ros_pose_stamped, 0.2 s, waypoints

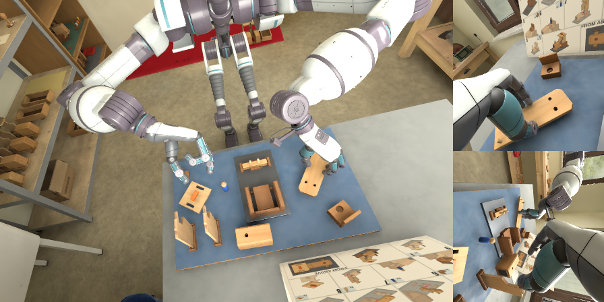R 785 -174 211, 75 14 -65, -18 98 0, 32, tips 22 22 154, 22 94 155, 8 54 93. L 774 193 59, 2 1 -100, -60 -80 -2, 39, tips 22 -29 153, 30 -86 154, 6 -90 154. Base. Camera 1094 -40 771, -54 -6 -84, 15 97 -17
right_pose: {position: {x: 0.7845, y: -0.1736, z: 0.2106}, orientation: {x: -0.083, y: 0.903, z: 0.038, w: 0.419}}
right_gripper: {position: 0.0316}
right_thumb: {thumb_x: 0.0220, thumb_y: 0.0220, thumb_z: 0.1538}
right_index: {index_x: 0.0219, index_y: 0.0938, index_z: 0.1551}
right_middle: {middle_x: 0.0083, middle_y: 0.0541, middle_z: 0.0927}
left_pose: {position: {x: 0.7736, y: 0.1928, z: 0.0590}, orientation: {x: -0.949, y: 0.315, z: -0.006, w: 0.008}}
left_gripper: {position: 0.0386}
left_thumb: {thumb_x: 0.0217, thumb_y: -0.0285, thumb_z: 0.1527}
left_index: {index_x: 0.0296, index_y: -0.0855, index_z: 0.1542}
left_middle: {middle_x: 0.0063, middle_y: -0.0896, middle_z: 0.1543}
base: {forward: 0.0000, left: 0.0000, turn_left: 0.000}

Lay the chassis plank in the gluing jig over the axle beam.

right_pose: {position: {x: 0.7844, y: -0.1736, z: 0.2107}, orientation: {x: -0.083, y: 0.903, z: 0.038, w: 0.419}}
right_gripper: {position: 0.0318}
right_thumb: {thumb_x: 0.0219, thumb_y: 0.0222, thumb_z: 0.1538}
right_index: {index_x: 0.0218, index_y: 0.0935, index_z: 0.1550}
right_middle: {middle_x: 0.0083, middle_y: 0.0542, middle_z: 0.0930}
left_pose: {position: {x: 0.7737, y: 0.1928, z: 0.0659}, orientation: {x: -0.943, y: 0.332, z: -0.006, w: 0.007}}
left_gripper: {position: 0.0240}
left_thumb: {thumb_x: 0.0227, thumb_y: -0.0415, thumb_z: 0.1497}
left_index: {index_x: 0.0296, index_y: -0.0786, index_z: 0.1521}
left_middle: {middle_x: 0.0063, middle_y: -0.0845, middle_z: 0.1532}
base: {forward: 0.0000, left: -0.0002, turn_left: 0.000}
